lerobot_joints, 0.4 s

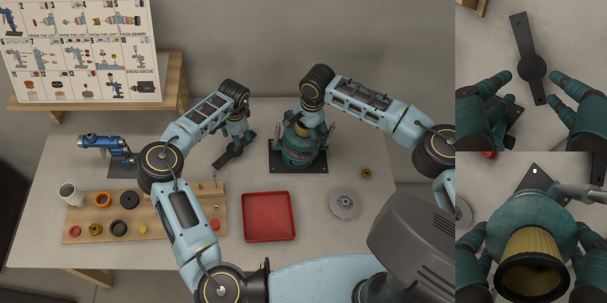R joints 95 -1 -99 53 99 -86 15, 552 23 154, 1 0 -100, 79 62 0, 104, tips 20 -60 131, 19 61 131, -19 61 131, -19 -60 131. L joints 95 36 -110 73 -81 75 67, 569 226 89, 1 0 -100, 85 52 0, 47, tips 19 31 131, 19 -32 131, -19 -31 131, -19 31 131. Torso joints 645. Base. Camera -10 200 1032, 49 5 -87, 2 -100 -4
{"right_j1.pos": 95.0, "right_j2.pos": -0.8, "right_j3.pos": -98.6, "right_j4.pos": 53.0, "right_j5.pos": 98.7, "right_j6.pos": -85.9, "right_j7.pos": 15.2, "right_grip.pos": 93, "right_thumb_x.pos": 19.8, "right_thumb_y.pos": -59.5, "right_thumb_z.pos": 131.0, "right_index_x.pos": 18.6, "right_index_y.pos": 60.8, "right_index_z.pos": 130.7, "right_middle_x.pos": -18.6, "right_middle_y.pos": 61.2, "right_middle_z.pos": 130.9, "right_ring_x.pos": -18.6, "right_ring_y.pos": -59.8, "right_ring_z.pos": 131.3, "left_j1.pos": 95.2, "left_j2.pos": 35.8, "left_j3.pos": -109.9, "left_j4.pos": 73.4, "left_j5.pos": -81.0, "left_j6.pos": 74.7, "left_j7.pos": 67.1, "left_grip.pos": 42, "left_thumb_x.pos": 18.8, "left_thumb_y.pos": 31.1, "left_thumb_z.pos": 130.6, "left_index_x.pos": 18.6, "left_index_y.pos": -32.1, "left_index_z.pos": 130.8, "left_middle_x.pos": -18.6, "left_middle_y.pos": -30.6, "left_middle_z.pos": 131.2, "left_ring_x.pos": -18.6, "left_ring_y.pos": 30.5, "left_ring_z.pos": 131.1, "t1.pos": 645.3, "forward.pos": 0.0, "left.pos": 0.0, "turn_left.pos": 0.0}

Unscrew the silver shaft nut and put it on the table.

{"right_j1.pos": 103.4, "right_j2.pos": 4.3, "right_j3.pos": -94.5, "right_j4.pos": 62.9, "right_j5.pos": 103.0, "right_j6.pos": -92.9, "right_j7.pos": 20.9, "right_grip.pos": 80, "right_thumb_x.pos": 18.3, "right_thumb_y.pos": -37.2, "right_thumb_z.pos": 133.9, "right_index_x.pos": 18.6, "right_index_y.pos": 25.2, "right_index_z.pos": 133.5, "right_middle_x.pos": -18.6, "right_middle_y.pos": 25.5, "right_middle_z.pos": 133.7, "right_ring_x.pos": -18.6, "right_ring_y.pos": -25.1, "right_ring_z.pos": 134.1, "left_j1.pos": 104.9, "left_j2.pos": 32.1, "left_j3.pos": -102.4, "left_j4.pos": 72.8, "left_j5.pos": -76.8, "left_j6.pos": 89.2, "left_j7.pos": 12.3, "left_grip.pos": 23, "left_thumb_x.pos": 18.8, "left_thumb_y.pos": 19.2, "left_thumb_z.pos": 128.6, "left_index_x.pos": 18.6, "left_index_y.pos": -15.3, "left_index_z.pos": 127.8, "left_middle_x.pos": -18.6, "left_middle_y.pos": -13.1, "left_middle_z.pos": 127.3, "left_ring_x.pos": -18.6, "left_ring_y.pos": 14.0, "left_ring_z.pos": 127.1, "t1.pos": 645.7, "forward.pos": 0.0, "left.pos": 0.0, "turn_left.pos": 0.0}
